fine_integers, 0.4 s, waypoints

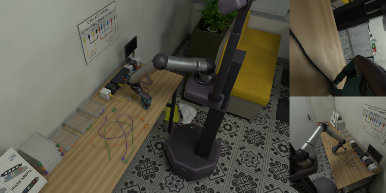R 392 245 835, -22 45 -87, -91 -41 2, 0, tips 15 36 124, 16 57 126, 7 44 67, -10 40 59, -21 39 54. Base. Camera -123 1251 2112, 32 -62 -72, -88 -47 0
39178,24544,83480,-23505,15289,6498,0,1466,3581,12435,1585,5653,12609,650,4398,6728,-951,3977,5945,-2074,3902,5385,0,0,0

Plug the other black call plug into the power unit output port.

39746,24637,86863,-23113,15664,6353,32,1771,5750,11581,2011,3407,11669,650,4450,6344,-954,4080,5707,-2056,3998,5235,3,-4,1
